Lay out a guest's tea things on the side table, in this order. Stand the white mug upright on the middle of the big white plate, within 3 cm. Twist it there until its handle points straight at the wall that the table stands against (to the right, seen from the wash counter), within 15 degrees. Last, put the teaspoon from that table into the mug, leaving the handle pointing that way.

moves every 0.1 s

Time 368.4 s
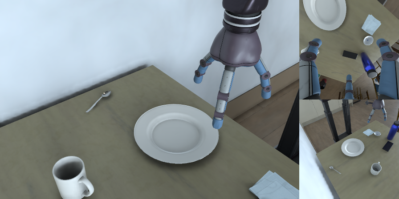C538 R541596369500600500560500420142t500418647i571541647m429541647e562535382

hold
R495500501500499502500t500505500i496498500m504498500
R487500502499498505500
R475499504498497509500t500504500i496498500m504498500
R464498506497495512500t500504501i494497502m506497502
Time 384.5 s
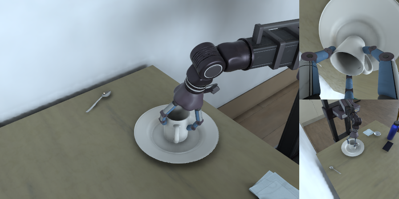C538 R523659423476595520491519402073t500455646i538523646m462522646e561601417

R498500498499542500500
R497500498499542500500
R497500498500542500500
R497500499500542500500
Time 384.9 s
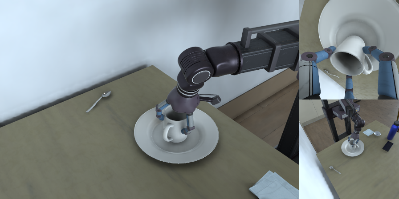C538 R522659422490595530441519422073t500455646i538523646m462522646e552601412

R498500499500542500500
R498500500499542500500
R498500500499542500500
R497500501500542500500
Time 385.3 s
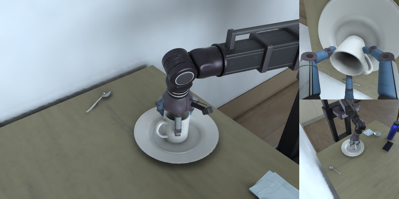C538 R522659422506595531411519459073t500455646i538523646m462522646e542601411

R497500501500542500500
R497500501500542501500
R498500501500542501500
R498500502500542501500
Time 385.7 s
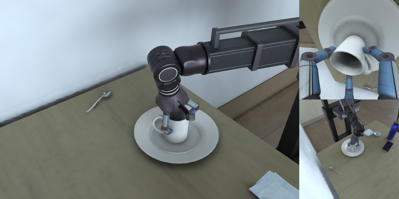C538 R522659422520595525402519507073t500455646i538523646m462522646e534601414

R498500502500542500500
R498500502500542500500
R498500502500542500500
R499500502500538501500
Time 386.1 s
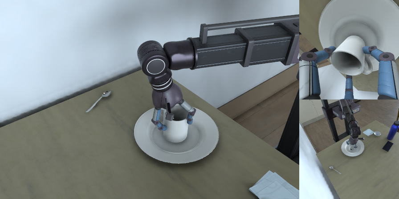C538 R521659423529595512417519552073t500455646i538523646m462522646e528601420

R499500502500533501500m539479483
R500500501500526501500
R499500501500520500500
R500500501500512500500
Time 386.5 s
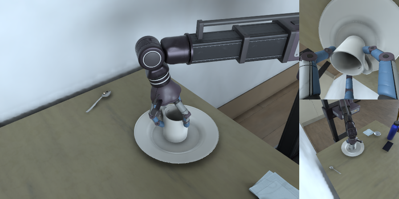C538 R521659423531595503437519576073t500455646i538523646m462523646e527601426

hold
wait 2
R500501500t500524494i465483486m535480485
Rt500518499i472487493m530484492
Rt500500505i491497503m509495503
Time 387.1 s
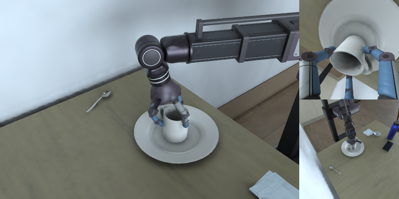C538 R521659423532595500443519580074t500455646i538523646m462522646e526601427

Rt500477504i517511504m482510504
Rt500466499i528516501m473516501
Rt500472497i527514498m475515498
Rt500486497i519509496m482511496
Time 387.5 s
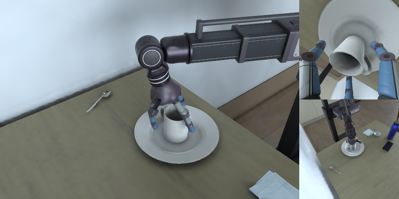C538 R521659423531595500443519580131t500424648i562536650m438536649e527601427

Rt500494498
Rt500496498
Rt500497499
R500496500t500499500e500496499
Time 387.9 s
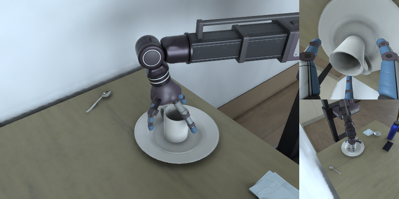C538 R521659423531595500443519580142t500417646i571541647m429541647e527601427

R500488500t500501501e500488499
R500479500e499480499
R500470500t500501500e498474499
R500465500e496472499
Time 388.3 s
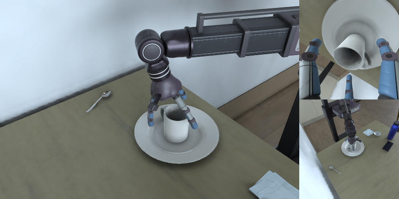C538 R521654423532595500443519580142t500418647i571541647m429541647e526595427

R500465500e497471499
R500466500e498472500
R500469500e501472500
R500476500e503475500
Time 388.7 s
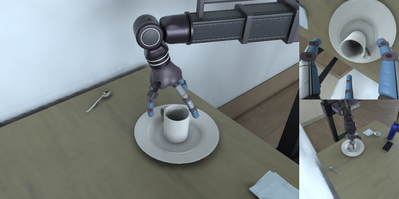C538 R521645423533594500443519580142t500418647i571541647m429541647e526585427

hold
hold
hold
hold
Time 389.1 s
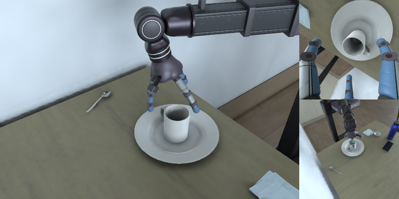C538 R521640423531595500443519580142t500418647i571541647m429541647e527581427

R493502503501499503500t500505500i496498500m504498500
R486504507501498507500t500510500i491495500m509495500
R476506513501496511500t500512500i491495500m509494500
R469507517501495515500t500510500i491495499m509495499
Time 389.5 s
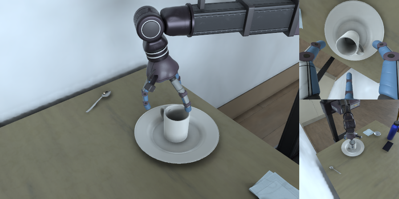C538 R517641425525597502440514579128t500428647i563536647m438536647e526581428

R463506520501494518500t500507499i491495499m509495499
R459505522501494520500t500505500i491495500m509495500
R456503522501493520500t500505500i490495500m510494500
R455500523502493520500t500506500i490494500m510494500
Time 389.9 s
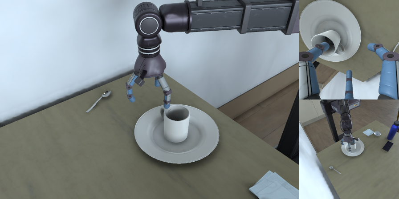C538 R501643433501600504432498574102t500438647i550529647m451529647e526581433

R454498523502492521500t500507500i490494500m510494500
R454495524502492521500t500508500i490494500m510494499
R453492524502492521500t500508500i490494495m510494495
R452490525502493521500t500509500i490494491m510494491
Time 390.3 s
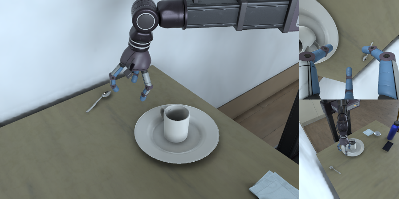C538 R487642440480598505429482568079t500446647i538522646m462522645e524582439

R451487525502493521500t500508500i490494487m511494488
R451485525502493521500t500510497i490494491m510494491
R450482525503492520500t500511492i490494495m510494495
R450481525503492520500t500512488i491495498m508495498
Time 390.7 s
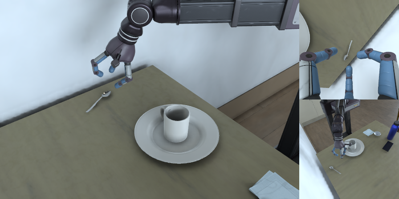C538 R467636449454589504430461560046t500461641i524513633m476514633e521582446

R454481523503493518500t500512489i494497499
R460482520502494516500t500510494
R469485515502496512500t500507498
R477488511501497509500t500505500
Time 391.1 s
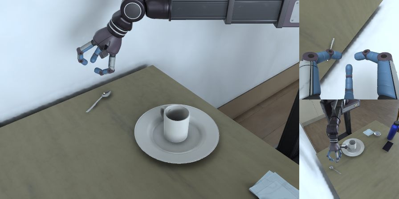C538 R453630456439579503434448554032t500473633i520511633m480511632e516582453

R487492507501498505500t500505500
Rt500500499i494496497m506496497
R498498501t500502500i499500500m501500500
Ri501501501m499501501
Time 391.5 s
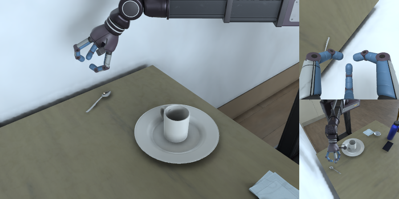C538 R451629457436577502435445553026t500476633i517510632m483510631e515581455

hold
hold
R500502500i501500500
R500506500e501507500
R500514500e501514500
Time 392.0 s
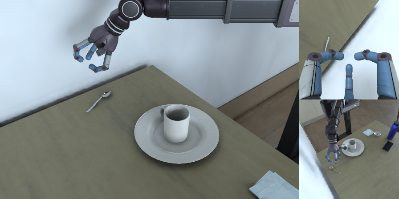C538 R451629457436577502435445553029t500478633i519511633m481511633e515582455

R500522500e500521500
R500529500e499526500
R500534500e497528500
R500534500e497529500
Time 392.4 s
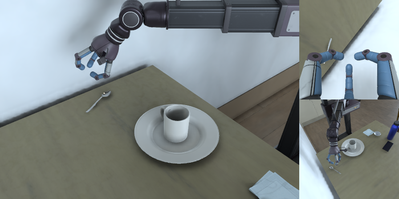C538 R451638457437578502435446553029t500478633i519511633m481511633e514590455

R500534500e498528500
R500533500500500502500e499528500
R500531500e500528500
R500531500e501528500
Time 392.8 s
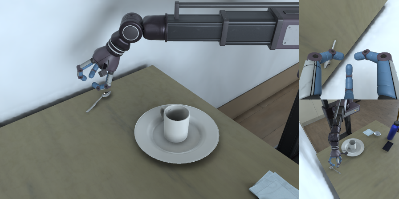C538 R451648457438578502435446553029t500478633i519511633m481511633e514600455

R500532500e500528500
R500533500e499528500
R500532500e499528500
R500529500e502528500
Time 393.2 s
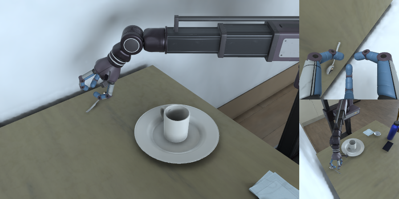C538 R451657457437578502435446553029t500478633i519511633m481511633e514610455

R500522500e504525500
R500514500e503516500
hold
hold
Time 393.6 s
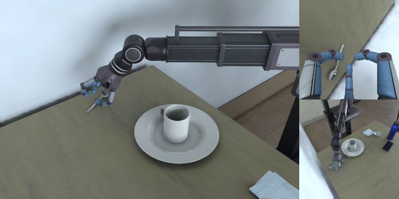C538 R450664457436577502436445553029t500478633i520511633m481511633e515617455

hold
R498504500500500497500
R495509500500500493500
R491514501500500488500
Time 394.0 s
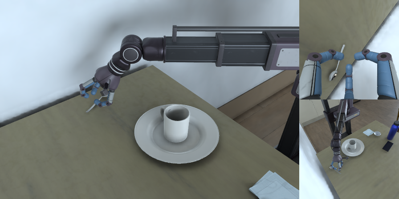C538 R450666457440580502433448553029t500478633i520511633m481511633e513617455

R489518501500500484500
R489520501499500481500
R490520501499500479500
R492518501499500478500
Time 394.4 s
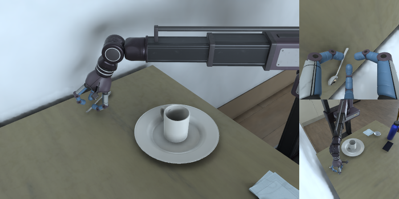C538 R447673458458591502424464553029t500478633i520511633m481511633e499617455

R494516500499500478500
R496513500499500478500
R497511500499500478500
R498507500500500480500
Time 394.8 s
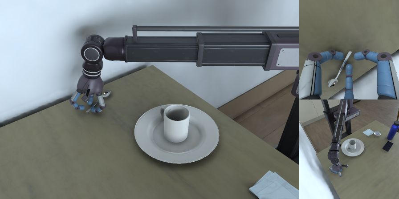C538 R446677458483598501417485554029t500478633i520511633m481511633e484617456

R498504500500500482500
R499502500500500486500
R499501500500500489500
hold
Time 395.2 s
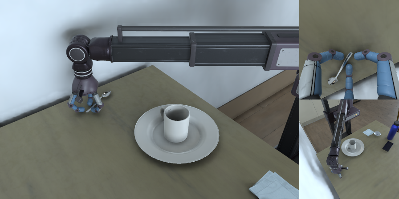C538 R446678458499600501416499554029t500478633i520511633m481511633e472617456

hold
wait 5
R500501500
R500503500
R500504500
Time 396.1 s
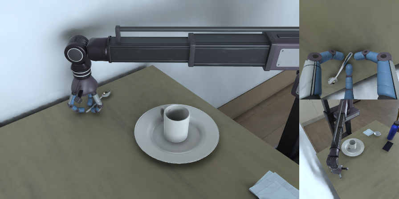C538 R446679458500600501416500554029t500478633i520511633m481511633e471617456

R500505500
R500505500
R500500500e500500500
hold
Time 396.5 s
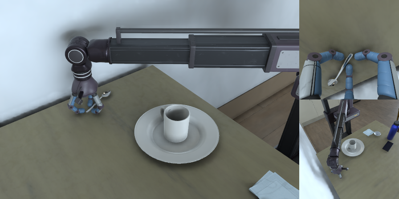C538 R446680457500600501416500554029t500478632i520512632m481512632e471618456

Rt500499501
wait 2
Rt500501500i499500500m501499500
Rt500505500i496498500m504497500
hold
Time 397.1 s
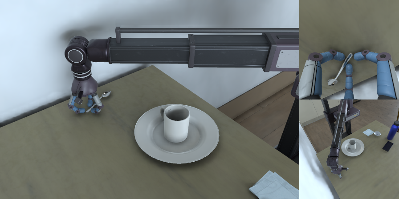C538 R446679458500600501416500554024t500481632i518510632m483510633e471618456

Rt500504500i496498500m504498500
Rt500503500i496498500m504498500
Rt500503500i496498500m504498500
Rt500504500i496497500m504498500
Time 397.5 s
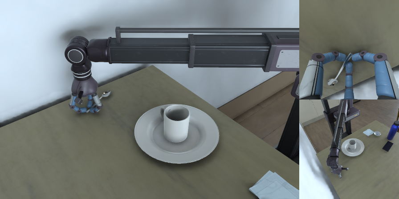C538 R446679458500600501416500554014t500485632i513508632m487507633e471618456

Rt500504500i496497500m504498500
Rt500504500i496497500m504498500
Rt500499500i496497500m504497500
Ri495497500m504497500
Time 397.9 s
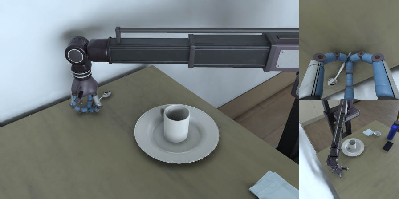C538 R446679458500600501416500554008t500486633i510506633m491506633e471618456

Rm504497500
Ri495497500m504497500
Ri495497500
Rt500504498i496498497m503497497
Ri495498496m504497496
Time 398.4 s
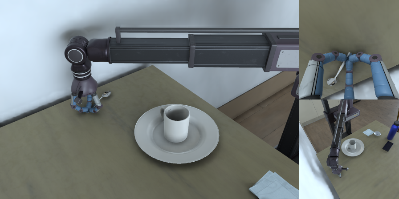C538 R446679458500600501416499554005t500484633i507504634m494504633e471618456

Rt500506498i495497496m505497496
hold
hold
hold
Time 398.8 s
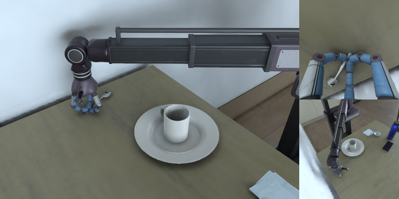C538 R446679457500600501416500554004t500486633i507505633m494505633e471618456

R500499501
R500494501e500494500
R500486500e500486500
R500476500e500478500
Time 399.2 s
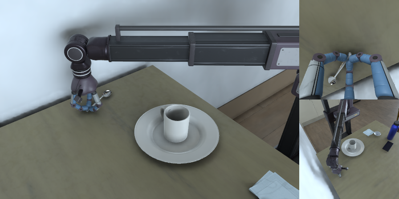C538 R446677458500600501416500554004t500486634i507505633m494505633e471616456

R500468500e500473500
R500465500e500471500
R500464500e500471500
R500465500e500472500
